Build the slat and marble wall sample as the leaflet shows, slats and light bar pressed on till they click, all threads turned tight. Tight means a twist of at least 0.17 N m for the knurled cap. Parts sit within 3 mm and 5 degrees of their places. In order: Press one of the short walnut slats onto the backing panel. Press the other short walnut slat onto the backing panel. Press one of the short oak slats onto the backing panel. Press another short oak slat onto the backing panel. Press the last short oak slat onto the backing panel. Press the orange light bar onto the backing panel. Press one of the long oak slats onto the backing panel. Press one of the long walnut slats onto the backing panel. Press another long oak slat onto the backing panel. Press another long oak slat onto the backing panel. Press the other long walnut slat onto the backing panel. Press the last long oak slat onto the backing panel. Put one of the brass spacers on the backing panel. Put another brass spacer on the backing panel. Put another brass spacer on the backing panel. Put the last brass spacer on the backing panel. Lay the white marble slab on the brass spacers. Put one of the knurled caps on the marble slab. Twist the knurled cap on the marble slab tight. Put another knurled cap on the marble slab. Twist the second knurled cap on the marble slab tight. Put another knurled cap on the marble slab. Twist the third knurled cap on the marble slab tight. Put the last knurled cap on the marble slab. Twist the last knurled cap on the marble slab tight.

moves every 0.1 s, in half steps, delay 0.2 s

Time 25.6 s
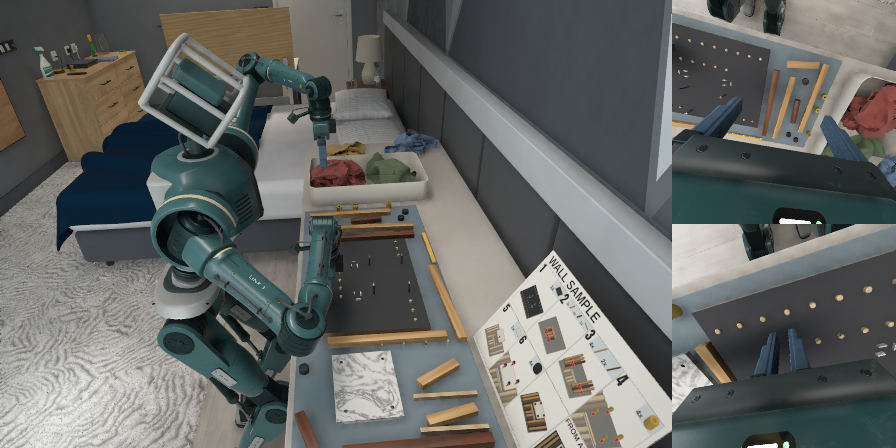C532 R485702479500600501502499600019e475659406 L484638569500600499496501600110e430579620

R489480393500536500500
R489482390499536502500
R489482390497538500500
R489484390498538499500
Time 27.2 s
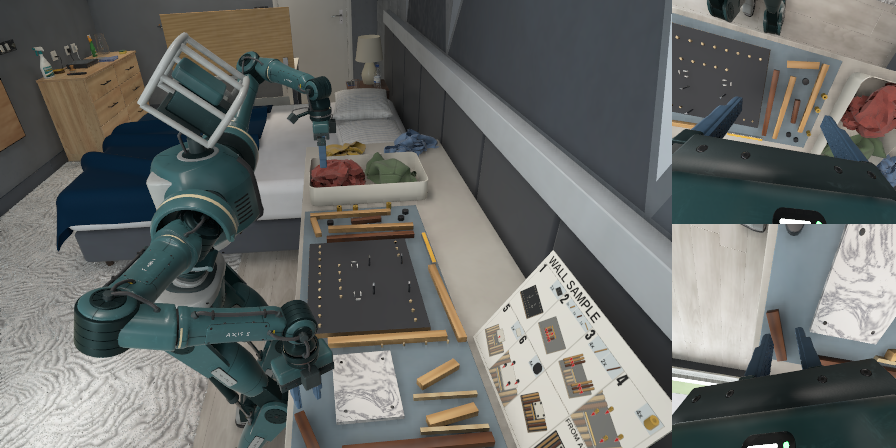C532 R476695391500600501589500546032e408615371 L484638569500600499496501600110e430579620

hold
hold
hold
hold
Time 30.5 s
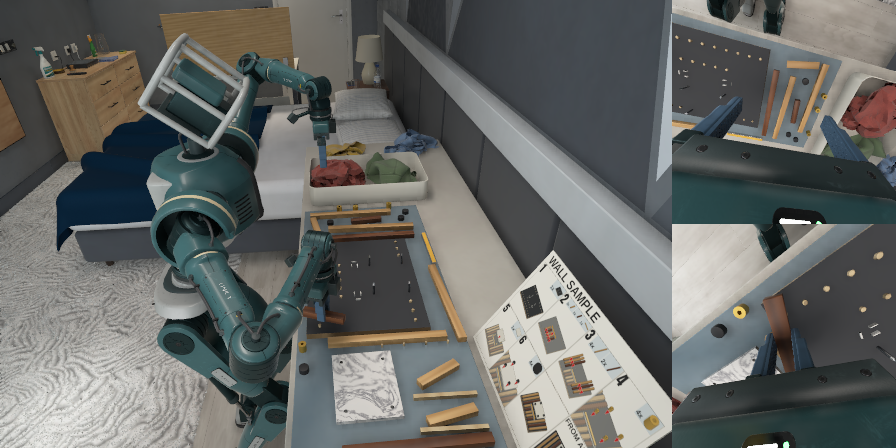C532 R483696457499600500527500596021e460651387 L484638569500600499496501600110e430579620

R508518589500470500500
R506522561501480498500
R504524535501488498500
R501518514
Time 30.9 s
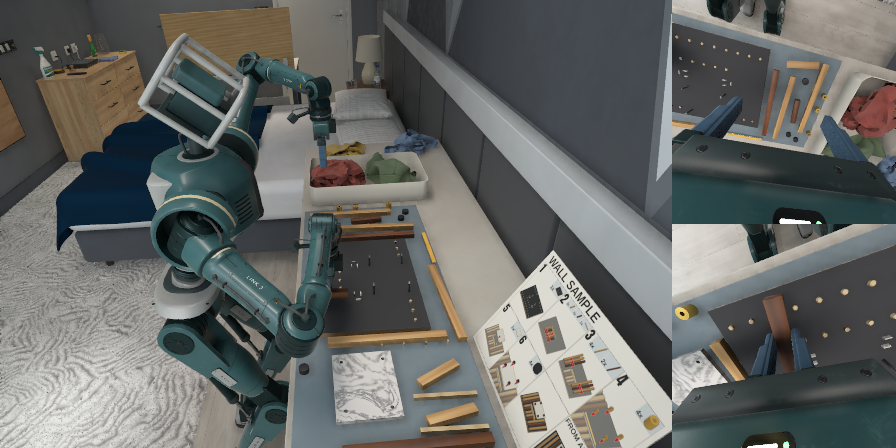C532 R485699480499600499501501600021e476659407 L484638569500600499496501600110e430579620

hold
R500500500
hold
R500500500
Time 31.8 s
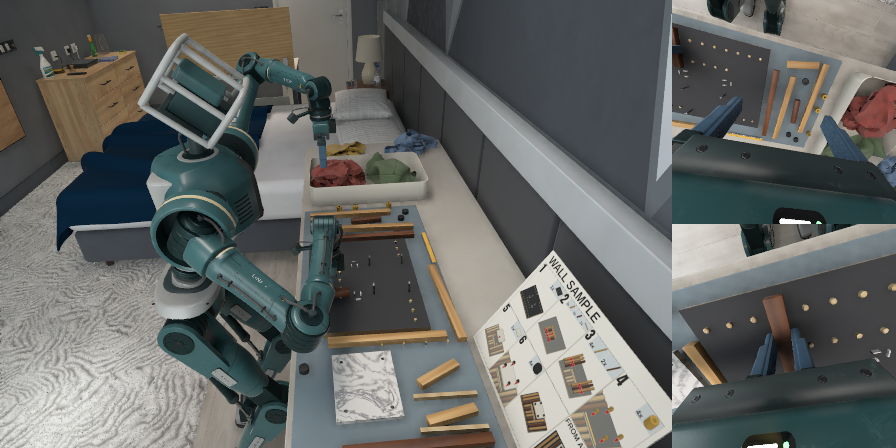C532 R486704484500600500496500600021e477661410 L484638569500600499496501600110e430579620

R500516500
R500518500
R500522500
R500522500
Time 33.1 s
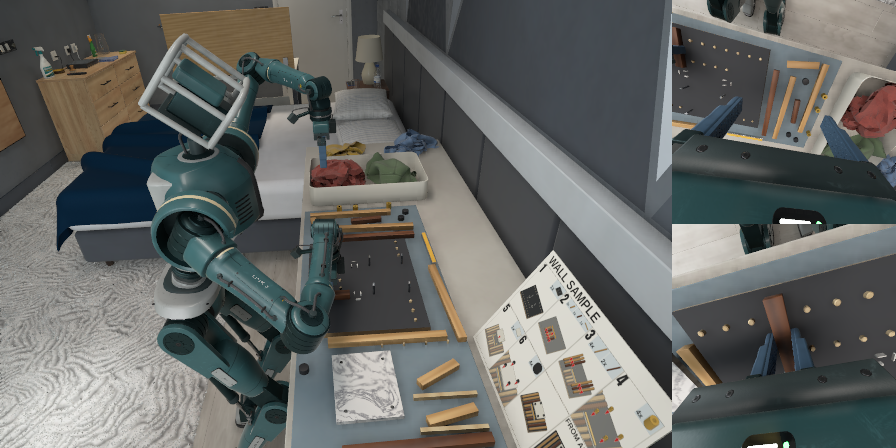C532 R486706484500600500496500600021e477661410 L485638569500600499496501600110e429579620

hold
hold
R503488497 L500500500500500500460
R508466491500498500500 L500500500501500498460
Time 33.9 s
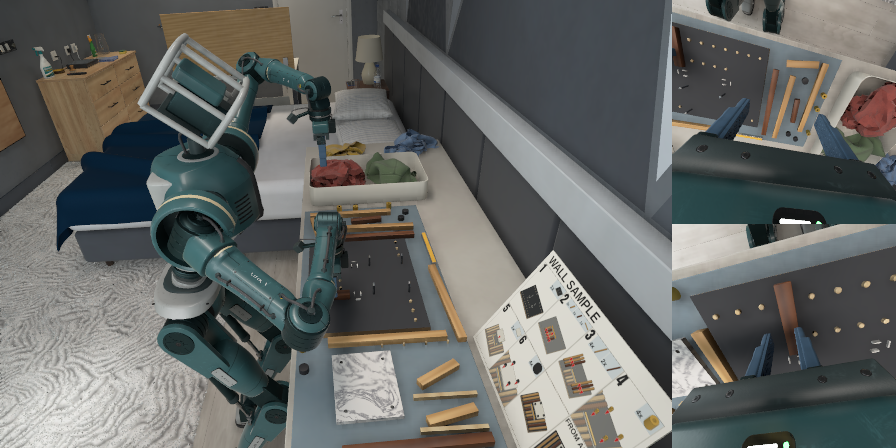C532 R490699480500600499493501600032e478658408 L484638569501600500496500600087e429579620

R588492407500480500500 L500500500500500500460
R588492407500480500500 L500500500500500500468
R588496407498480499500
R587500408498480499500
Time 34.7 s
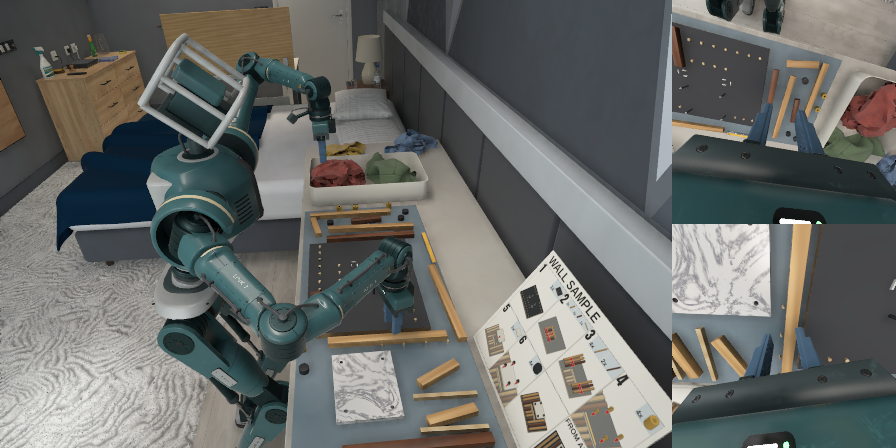C532 R527696440499600500465500594032e470647393 L484638569501600500497500600032e429579620

R578516419498482499500e521488521
R563514436498484499500
R541510459498490499500
R518504482
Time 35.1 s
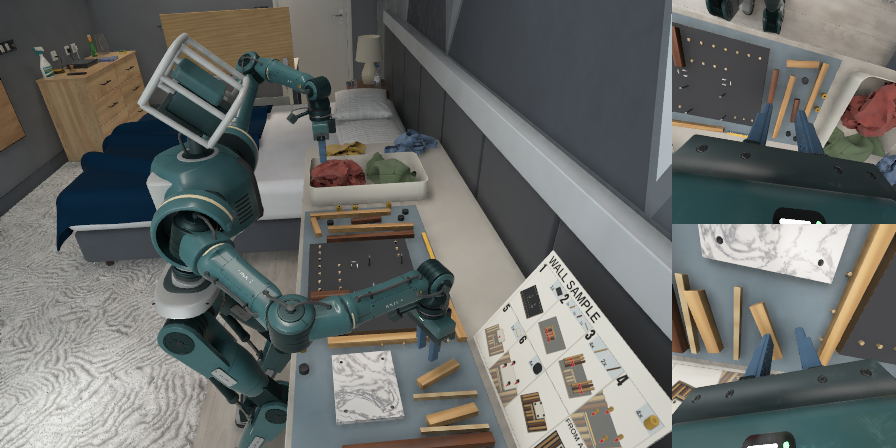C532 R545699422499600500453499588032e474645396 L484638569501600500497500600032e429579620

R504502498498498499500 L500500500
hold
hold
R500502500
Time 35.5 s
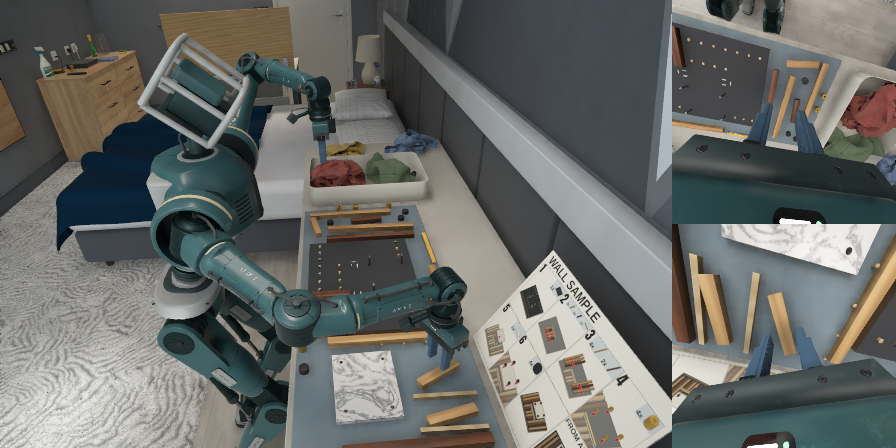C532 R548699419499600500449500586032e476644399 L484638569501600500497500600032e429579620

hold
L500500503
L502498513498496499500
L506496526498492496500
L509496539500488494500e477512514
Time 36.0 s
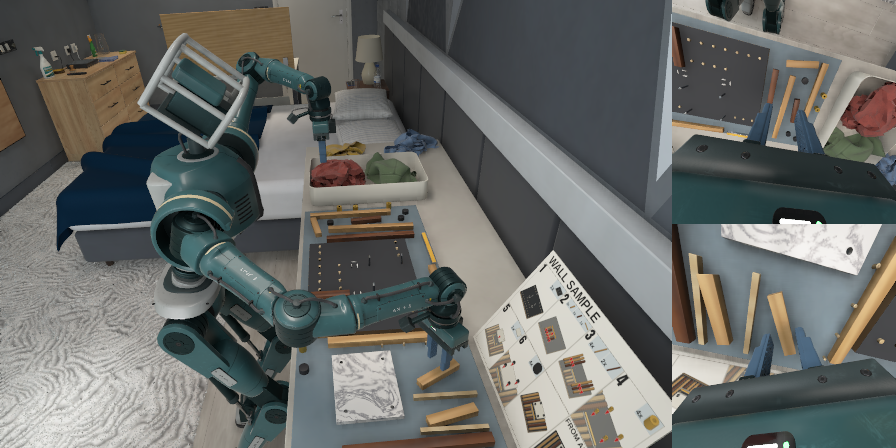C532 R548700418499600500450500586032e476644399 L485638569501600500496500600032e429579620

L509498550498486493500e469514518
L509498560497482492500e464524524
L508502570495480493500e461536530
L507508577495478493500e460544531
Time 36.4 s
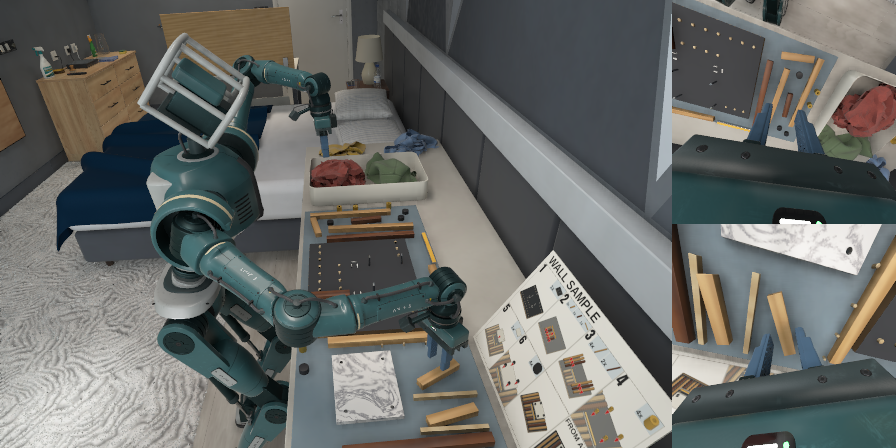C532 R548700418499600500450500586032e476644399 L486638578506600498487503599032e424582624

L505516580494478495500e460552531
L502526581492478493500e461562533
L499536578491478495500e467572532
L501548569490482499500e477578530
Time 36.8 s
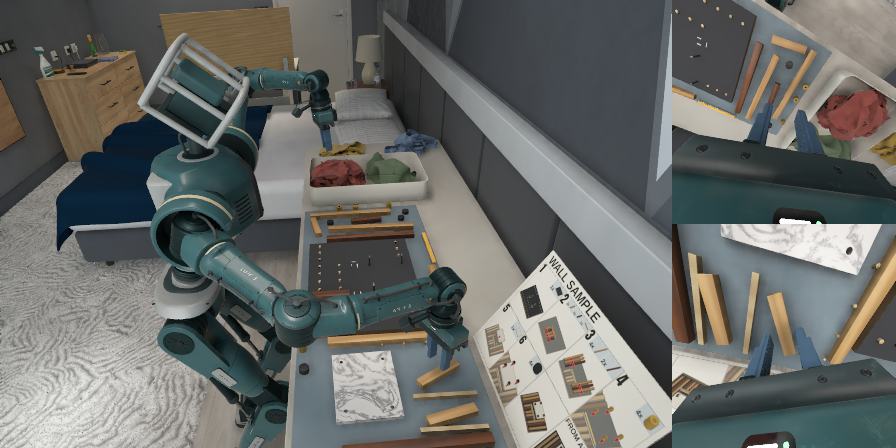C532 R548700419499600500450500586032e476644399 L488640595511599494471509595032e416592631

L504560556489486501500e489584525
L508570543490488502500e497590521
L513574527492494503500e513588516
L519578509492500506500e528584511
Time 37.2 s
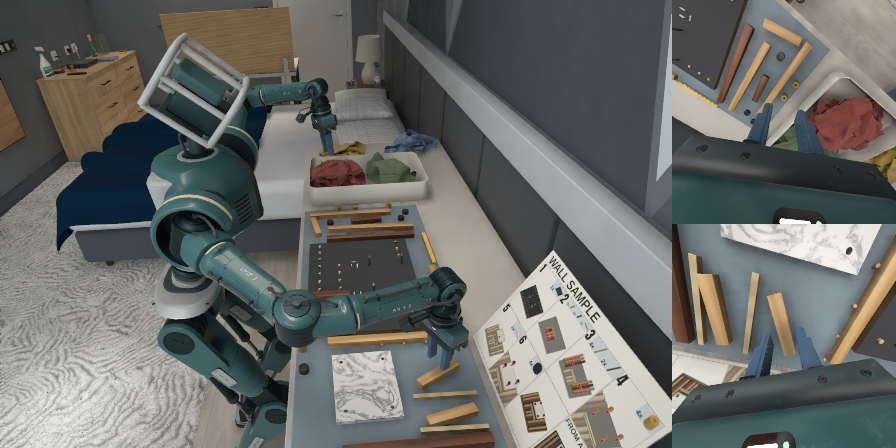C532 R548700419499600500450500586032e476644399 L488651609513598487460517590032e411609637

Re501500498 L525578492493504508500e539582504
L530576478496508507500e548578499
L540566466500512506500e562568493
L539562457503516505500e567558486
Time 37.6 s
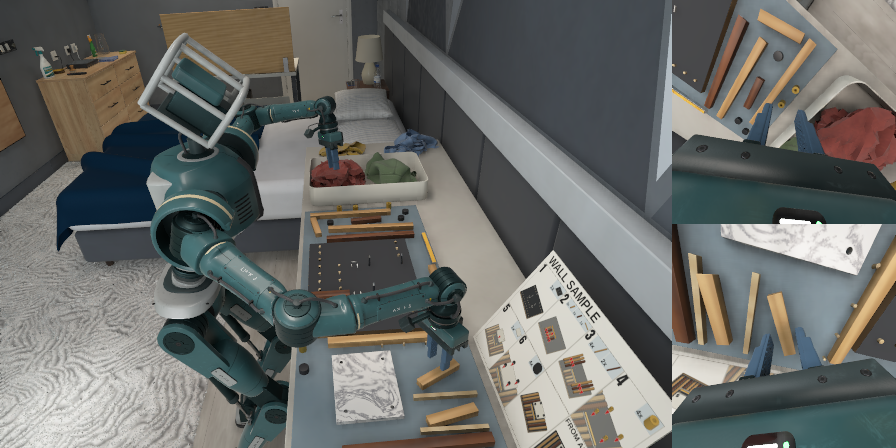C532 R548700419499600500450500586032e476644399 L493667610509598481459521589032e415627639

L540550453506518505500e568546482
L539542452509520505500e567532481
L539532455511520502500e566520478
L537524458513518500500e562512477
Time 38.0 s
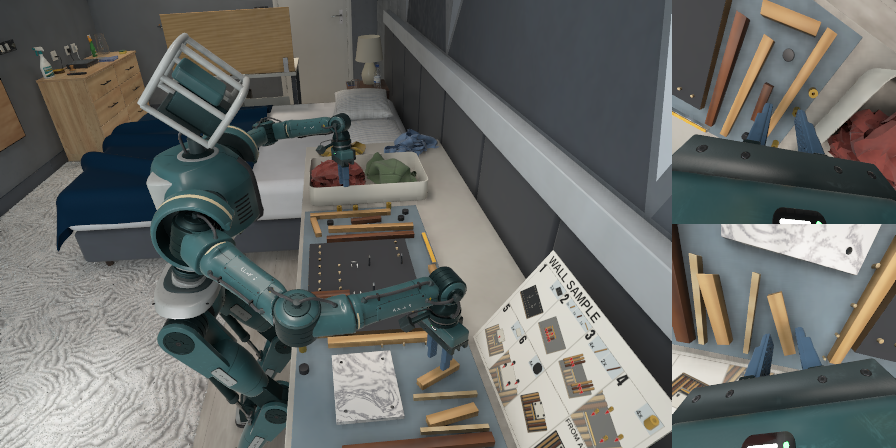C532 R548699419499600500450500586032e476644399 L501680601502599483469517594032e429640637

L531516461513516500500e556504477
L527510465511516499500e547502479
L525506471511514499500e540500481
L520504480511510499500e530496486
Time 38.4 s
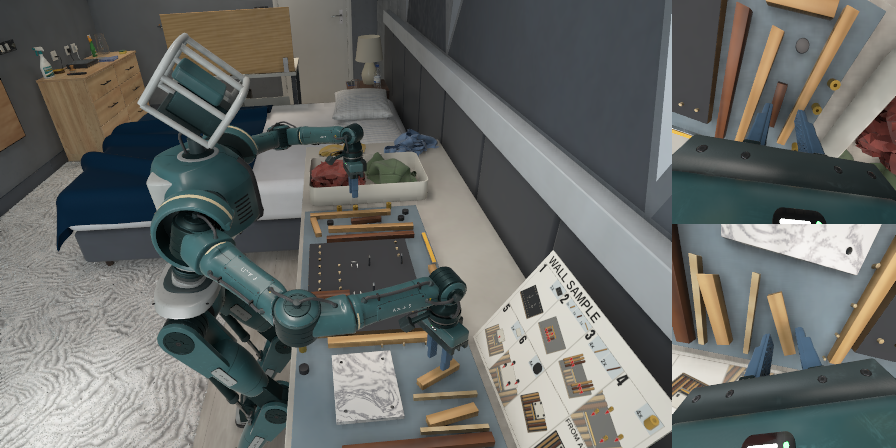C532 R548700419499600500450500586032e476644399 L509684592499600493482507598032e443643632

L515502486508508499500e522496490
L508502491504504498500
L504500495501502498500
hold
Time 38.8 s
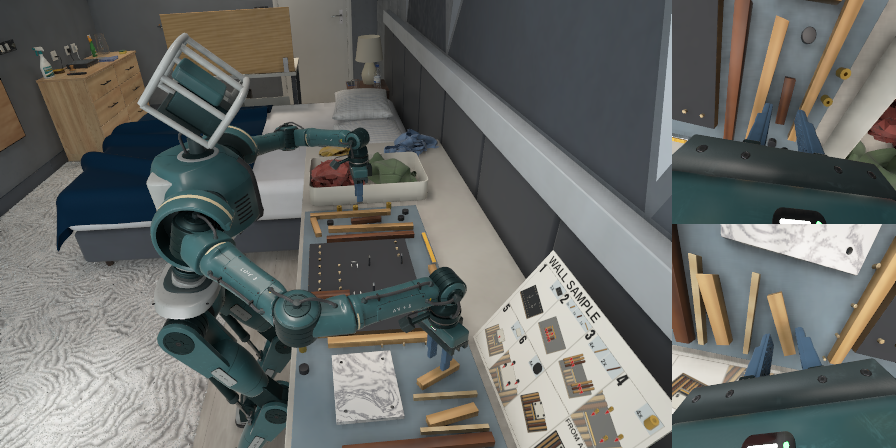C532 R548700419499600500450500586032e476644399 L513685588499600500490500599032e450642629

hold
L513512509498498499500
L528526516
L528544516500498500500
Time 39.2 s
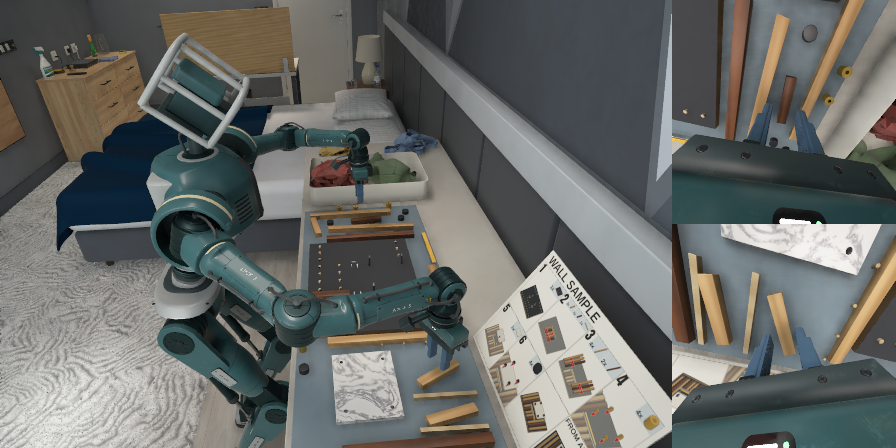C532 R548700419499600500450500586032e476644399 L513685587500600500490500599032e451642628

L519556511
L509554508501498498500
L505542504
L502522501
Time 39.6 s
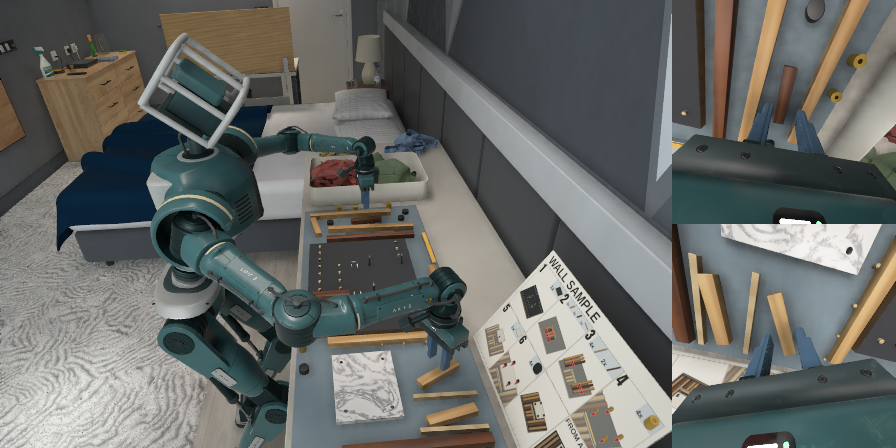C532 R548700419499600500450500586032e476644399 L518695591500600500488500599032e452645627

L500508500
hold
hold
L501518498
L503536497
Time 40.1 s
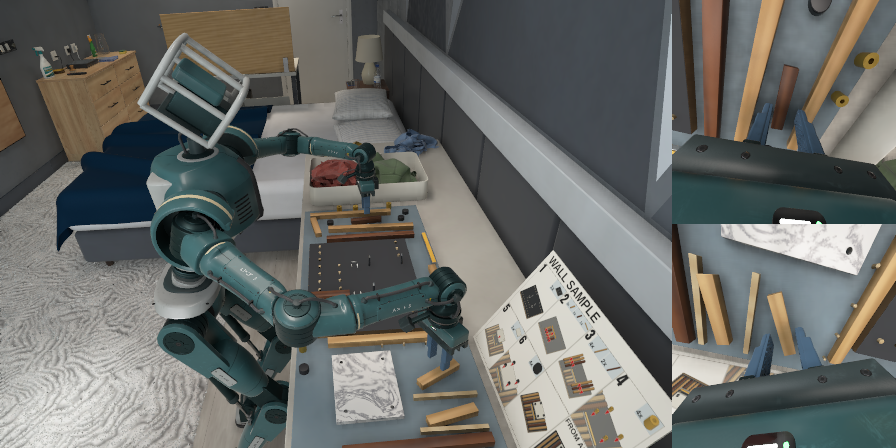C532 R548700419499600500450500586032e476644399 L519700591501600500488500599032e452647626

L501542498
L500538500
L500530500
L500524500
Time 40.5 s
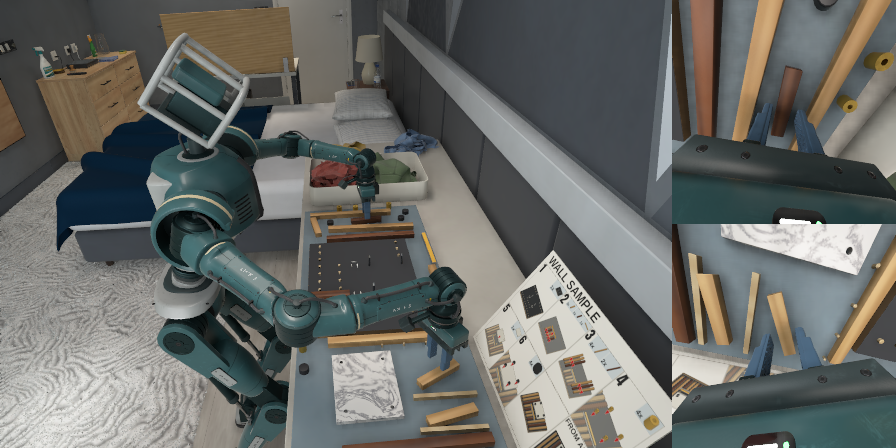C532 R548700419499600500450500586032e476644399 L519705590501600500488500599032e452649626

L500512500
L500504500499500502468
hold
L500500500500500500500
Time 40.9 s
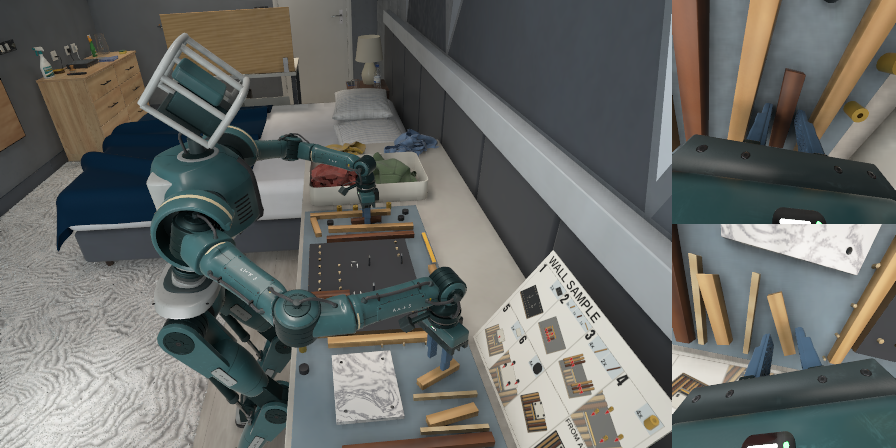C532 R548700419499600500450500586032e476644399 L519711591501600500488500599032e452651625

hold
L498496499
L497478492
L491460479
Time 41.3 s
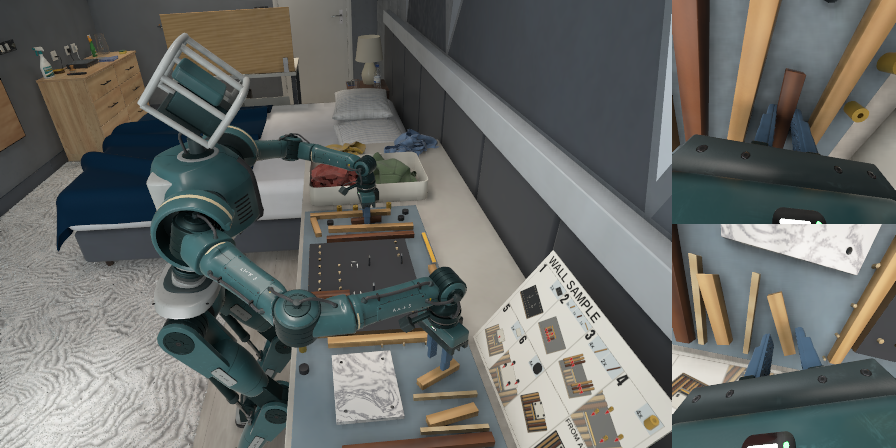C532 R548700419499600500450500586032e476644399 L519711591500600500488500599021e452651625

L479454450500502500500
L470458421
L462466404500504500500
L458474395
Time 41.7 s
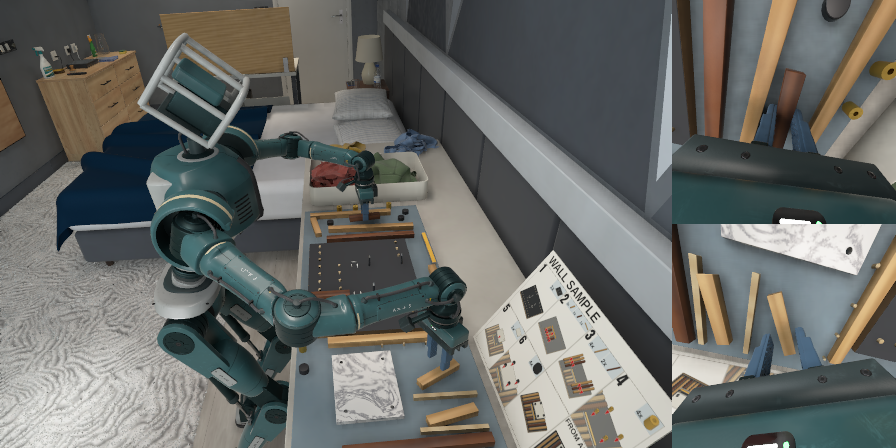C532 R548700419499600500450500586032e476644399 L517704585501600500488500599021e452649625

L455482393499504502500
L456486391
L456490391499504502500
L455492393
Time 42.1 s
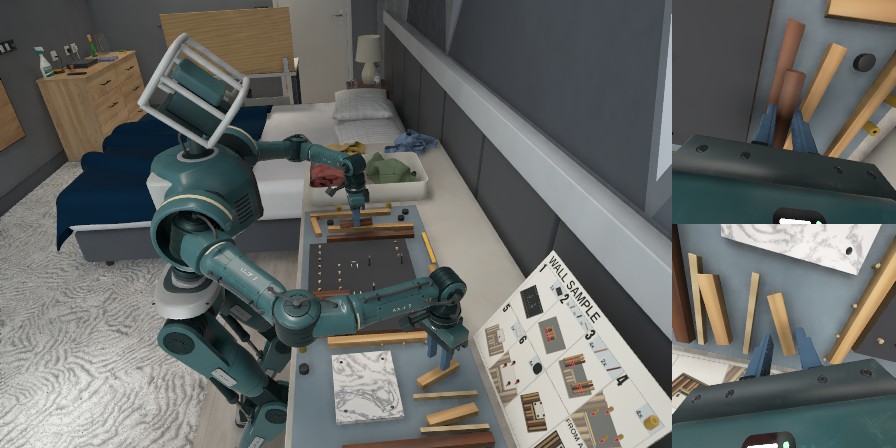C532 R548700419499600500450500586032e476644399 L508698564501600500491500600021e459651620

L455496393500504500500
L455500390497504500500e553500435
L456504391497504500500e553494429
L457508397499504502500e549496421
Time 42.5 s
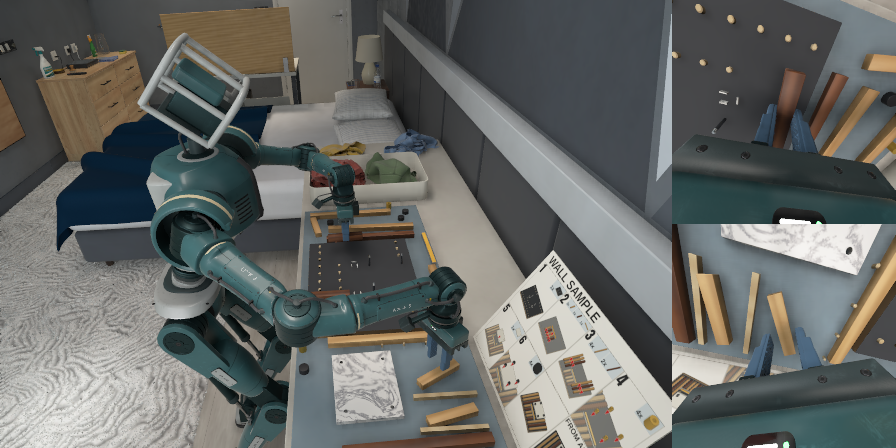C532 R548700419499600500450500586032e476644399 L498696540500600500493500600021e469655608

L462514409e541496427
L470518427500502500500e528500440
L479524450
L488526474
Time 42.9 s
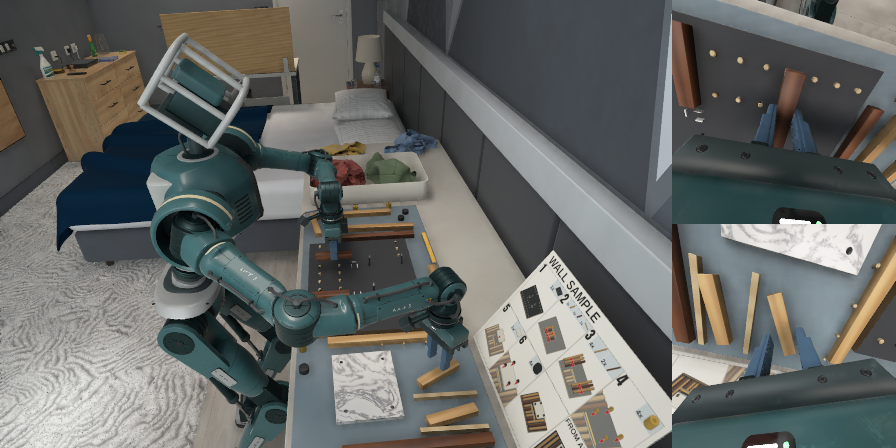C532 R548700418499600500450500586032e476644399 L489698518500600500496500600021e479654593

L495518490
L498506496
L500500500500502500500
hold
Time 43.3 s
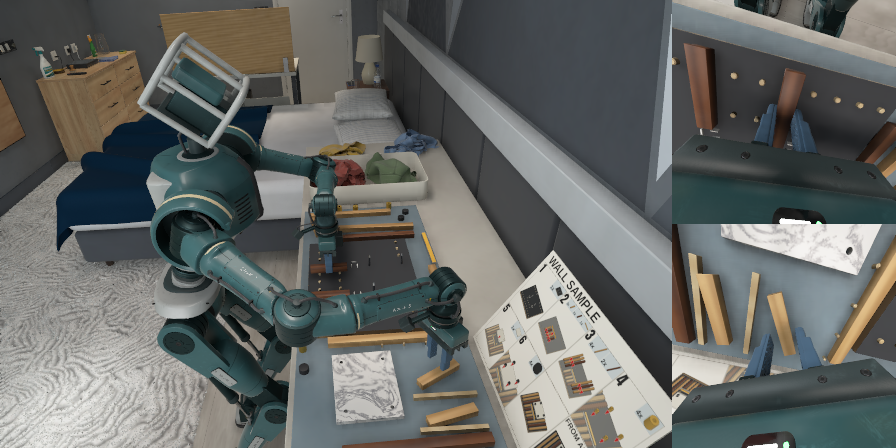C532 R548700419499600500450500586032e476644399 L486703511500600500496500600021e481656586

hold
L500502500
L502506501
L502510501
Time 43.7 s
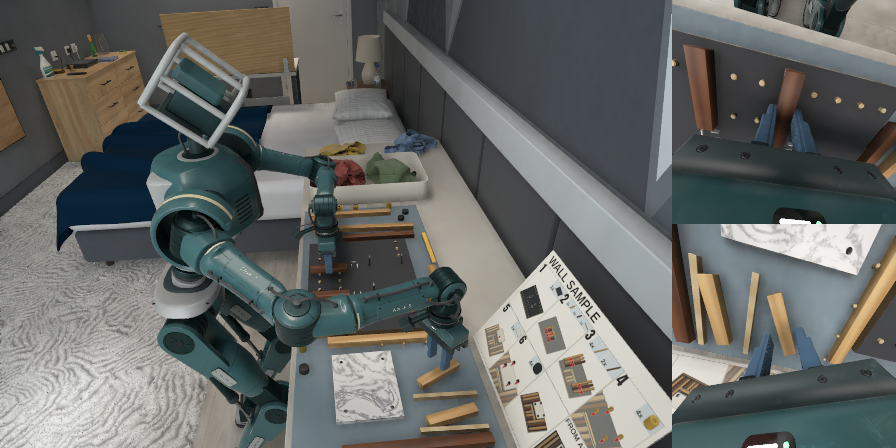C532 R548700419499600500450500586032e476644399 L486703511500600500497500600021e481656586

L500512500
L500514500
L500516500
L500520500
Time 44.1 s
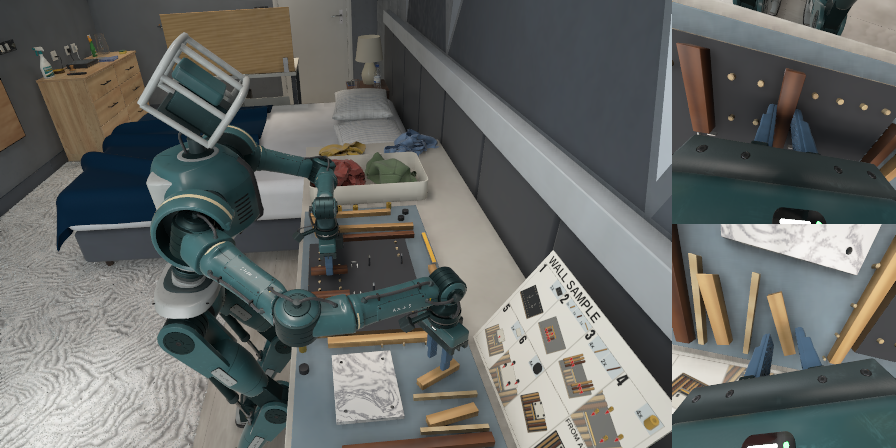C532 R548700419499600500450500586032e476644399 L487705511500600500497500600021e481657586

L500520500
L500522500
L499518502
L499512502
L499502502
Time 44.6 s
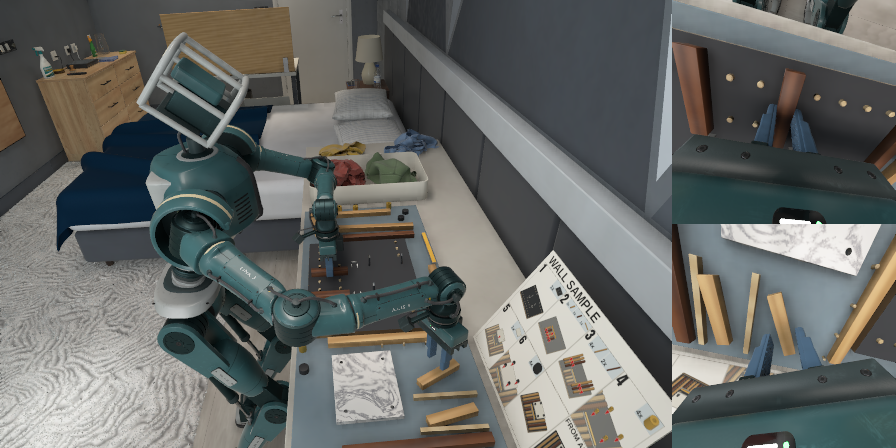C532 R548699419500600500450500586032e476644399 L487706511500600500497500600021e480658586

L499498502
L499494502
L500492500
hold
hold
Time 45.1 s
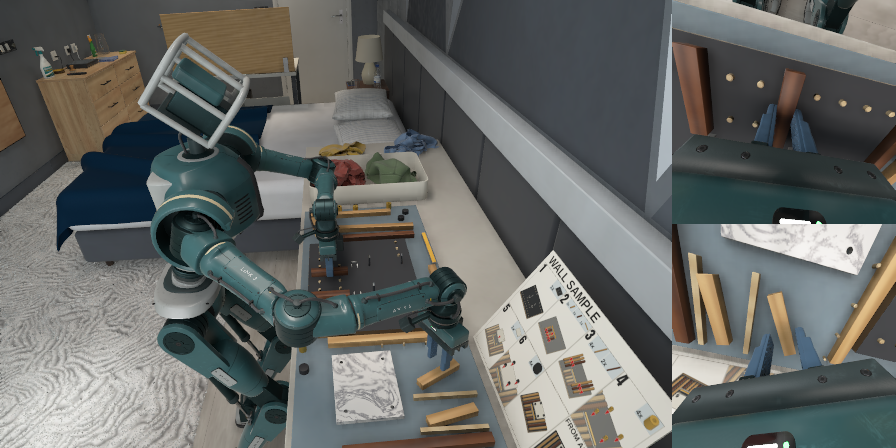C532 R548700419499600500450500586032e476644399 L487706511500600500497500600021e481658586

L499492502500500500510
L499492502500500500506
hold
hold
R503512500 L500490503502498501500
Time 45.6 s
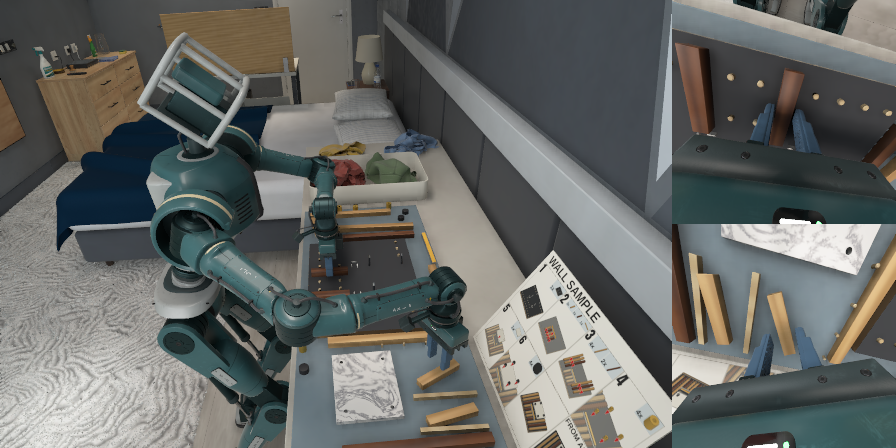C532 R548699419499600500450500586032e476644399 L487705511501600500497500600027e481657586

R503528500 L499468507500494500500
R503540500501500498500 L498458524500480500505
R503540500 L496466557500460500500
R502534501 L495480580500446500500
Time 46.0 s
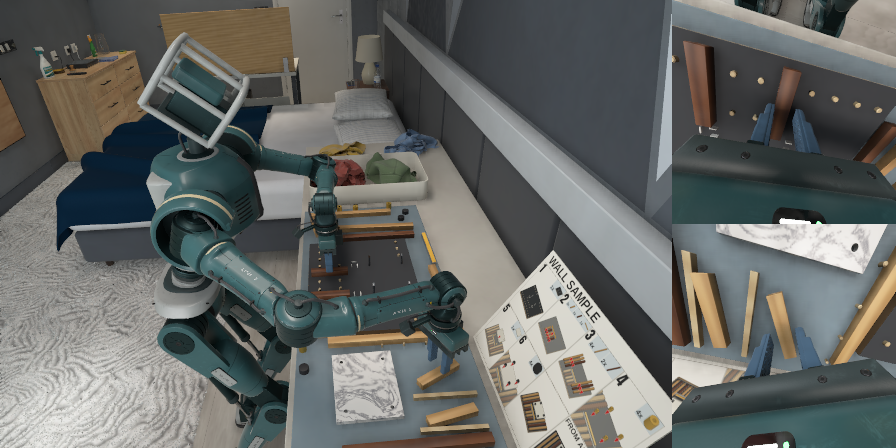C532 R549703418499600500450500586032e476645400 L487701513501600500493500600027e481656587

R502526501 L492488588500440500500
R500518500 L490492589499438502500
R498508499 L488494587499438502500
R500500500500500500468 L487496586502438501500
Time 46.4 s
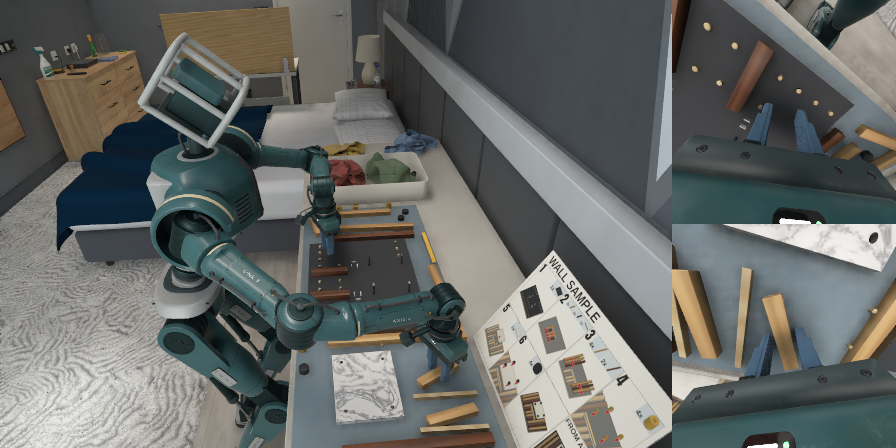C532 R549710419500600500449500586032e476648401 L485696529501600500455501589032e475654601

R500500500 L485498588502438501500
R500500500 L485498588500438500500
L482500588500438500500
L479504585502438501500
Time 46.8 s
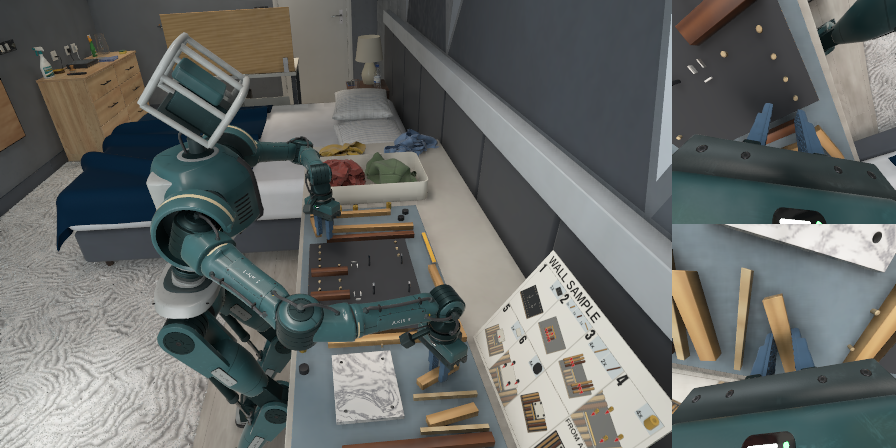C532 R549711419500600500449500586021e476649401 L482696548500600499419501559032e461651618

L479508585502438501500
L478512587500440500500
L478512584500440500500
R497488503 L477512575500446500500
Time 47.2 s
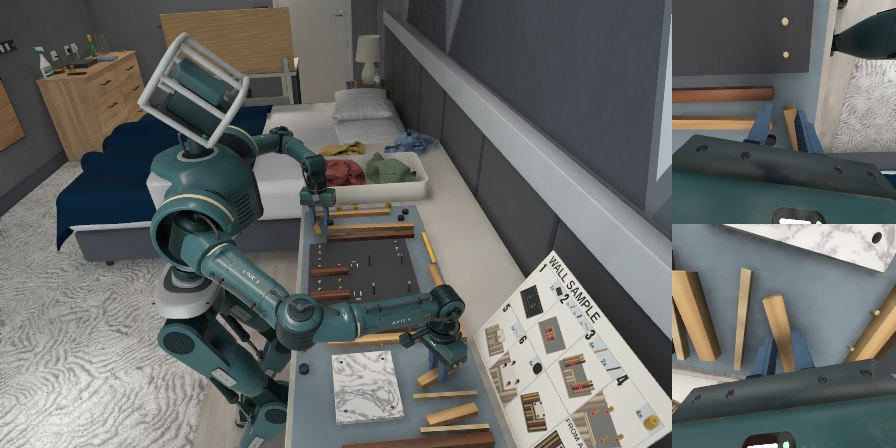C532 R549711419500600500449500586021e476649401 L478697567500600500401501517032e443646631

R492466512500502500500 L482510561500456500500
R477450533500506500500 L486508541500470500500
R454450563500510500500
R437458583500514500500
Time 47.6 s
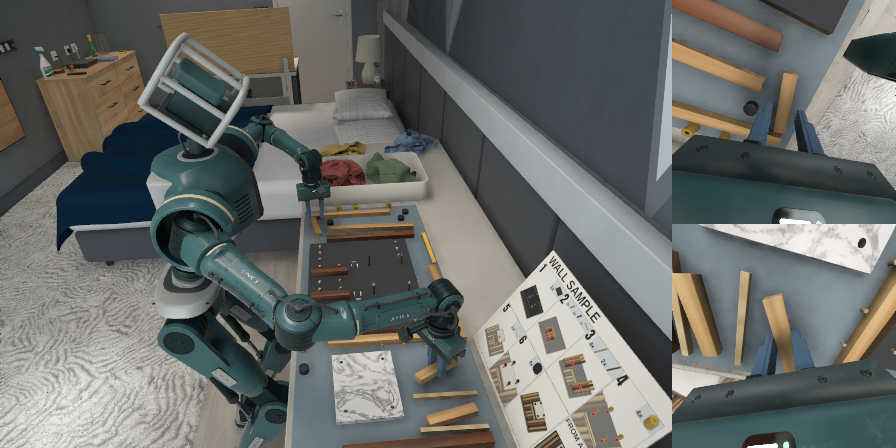C532 R548706420500600500451500587021e476648400 L474699582501600500402501480032e425636638

R429468595500516503500e490494487
R425476599500516503500 L500500500
R425480599502516501500
R424484601502518501500
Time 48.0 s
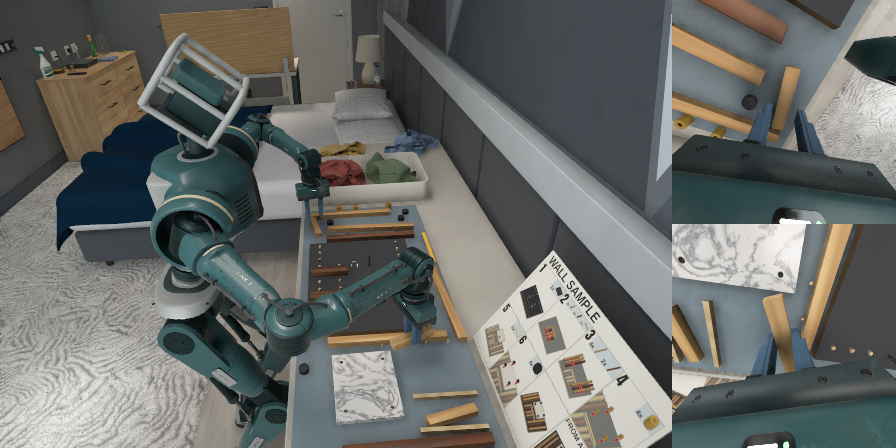C532 R534698438500600499460501592021e472646396 L473699583501600500403501477032e423635639

R424490601502518501500
R424492604502516501500
R425494602502516501500
R425498602502516501500
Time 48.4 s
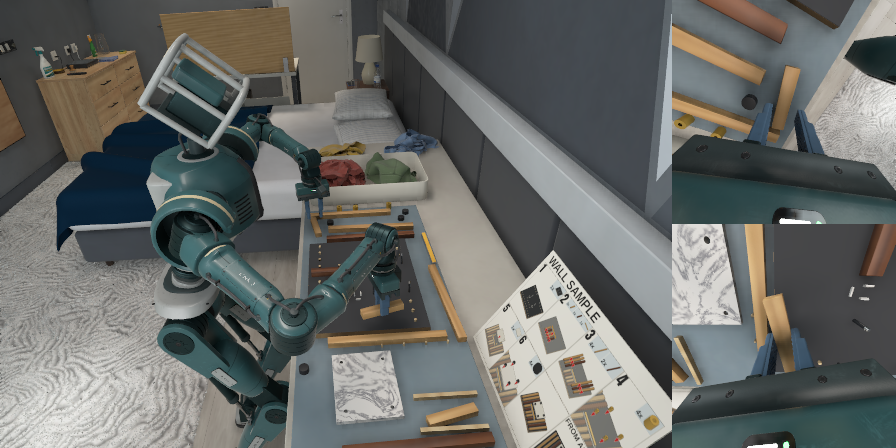C532 R518695459500600499472501596021e474648398 L473699583501600500403501477032e423635639

R424502601500516503500
R424506601500518503500e535514567
R427510601500518500500e538498569
R432514594501516498500e532504573
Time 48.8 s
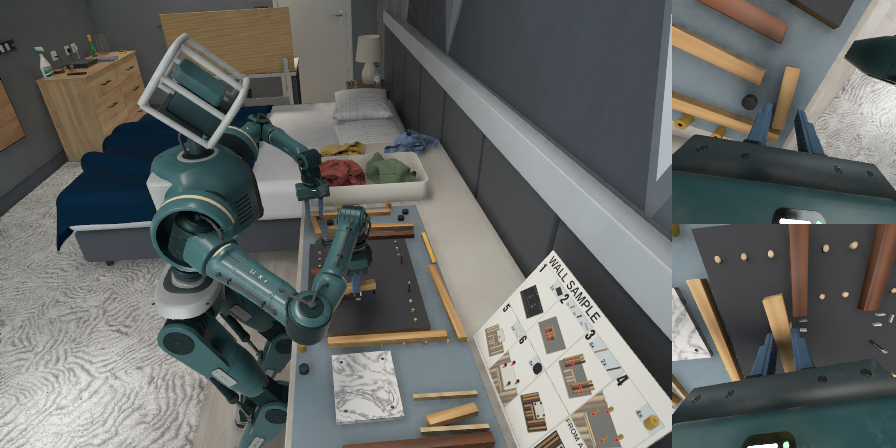C532 R502695481500600499483501599021e480653408 L473699583501600500403501477032e423635639

R439522580502512501500e521520568
R456528557502510501500
R476534534
R490528515
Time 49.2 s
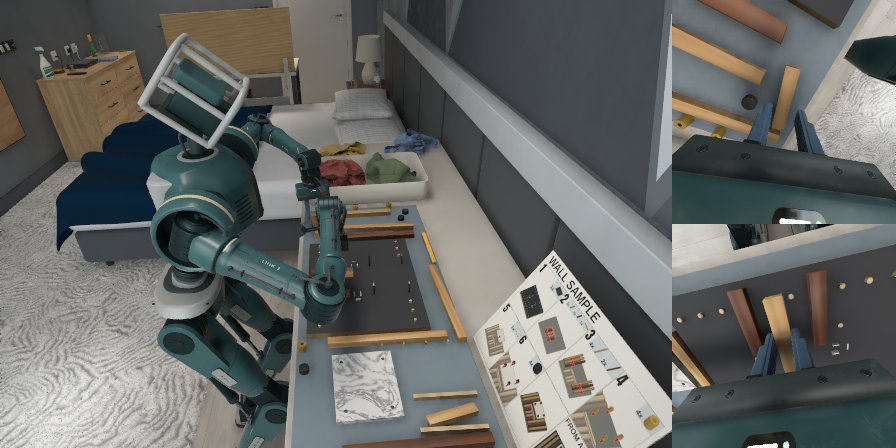C532 R488699499500600499494501600021e486655424 L473700583501600500403501477032e423635639

R496514505
hold
hold
hold
